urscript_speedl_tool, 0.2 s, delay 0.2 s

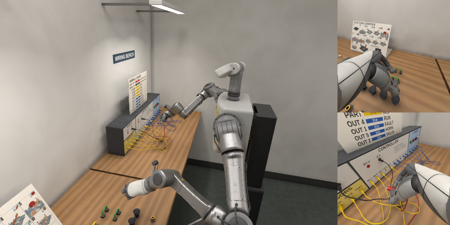R -64 748 1614, -56 80 -21, -18 13 97, 0, tips 18 40 122, 19 62 123, 7 48 68, -11 47 60. L -161 748 819, -21 80 56, 94 0 34, 12, tips 17 -31 122, 18 -71 123, 7 -46 80, -11 -43 71. Base. Camera 932, 1 37 93, 100 -2 0

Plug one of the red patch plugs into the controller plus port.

speedl(in_tool([0.174, 0.068, 0.155, -0.49, 0.11, 0.86]), a=5) # right
rq_move(255) # right
set_thumb([0.000, 0.000, 0.000]) # right
set_index([0.000, 0.000, 0.000]) # right
set_middle([0.000, 0.000, 0.000]) # right
set_ring([0.000, 0.000, 0.000]) # right
speedl(in_tool([0.000, 0.000, 0.000, 0.00, 0.00, 0.00]), a=5) # left
rq_move(228) # left
set_thumb([0.000, 0.000, 0.000]) # left
set_index([0.000, 0.000, 0.000]) # left
set_middle([0.000, 0.000, 0.000]) # left
set_ring([0.000, 0.000, 0.000]) # left
set_base([0.000, 0.000, 0.00])
